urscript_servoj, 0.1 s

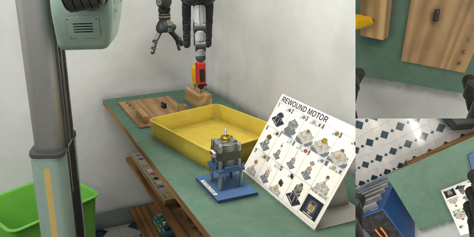R joints 7 133 -14 105 -73 40 13, 362 -558 1350, 0 0 -100, 0 100 0, 126, tips 0 -75 145, 23 74 147, 0 74 147, -23 74 147. L joints 89 78 -124 23 -74 33 67, 257 848 1083, 1 -1 -100, -89 -46 0, 126, tips 0 73 146, 23 -101 130, 0 -73 147, -23 -100 131. Torso joints 935. Base. Camera 321 -1525 1528, -1 95 -32, 100 0 -3
servoj([0.1289, 2.3261, -0.2462, 1.8300, -1.2738, 0.7009, 0.2208]) # right
rq_move(0) # right
set_thumb([0.000, -0.075, 0.145]) # right
set_index([0.023, 0.074, 0.147]) # right
set_middle([0.000, 0.074, 0.147]) # right
set_ring([-0.023, 0.074, 0.147]) # right
servoj([1.5454, 1.3625, -2.1726, 0.3954, -1.2910, 0.5817, 1.1629]) # left
rq_move(0) # left
set_thumb([0.000, 0.073, 0.146]) # left
set_index([0.023, -0.101, 0.130]) # left
set_middle([0.000, -0.073, 0.147]) # left
set_ring([-0.023, -0.100, 0.131]) # left
set_torso([0.935])
set_base([0.000, 0.000, 0.0000])

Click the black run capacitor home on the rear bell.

servoj([1.5467, 1.3703, -2.1600, 0.4090, -1.2908, 0.5658, 1.1663]) # left
set_thumb([0.000, 0.073, 0.145]) # left
set_index([0.023, -0.103, 0.129]) # left
set_middle([0.000, -0.072, 0.147]) # left
set_ring([-0.023, -0.103, 0.130]) # left
set_base([0.000, 0.000, 0.0003])
